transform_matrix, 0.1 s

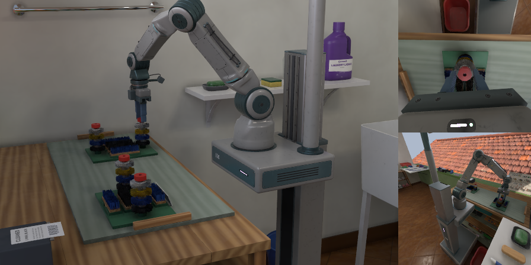R 370 -347 1027, -1 -1 -100, -8 100 -1, 41. Base. Camera 896 1451 1465, -38 -89 -26, -92 40 -2
matrix: -0.997 -0.080 -0.006 0.370 -0.080 0.997 -0.014 -0.347 0.007 -0.014 -1.000 1.027; gripper: 0.041
base: 0.000 0.000 0.000

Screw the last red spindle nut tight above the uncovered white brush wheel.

matrix: -0.824 -0.567 0.000 0.369 -0.567 0.824 -0.009 -0.346 0.005 -0.008 -1.000 1.026
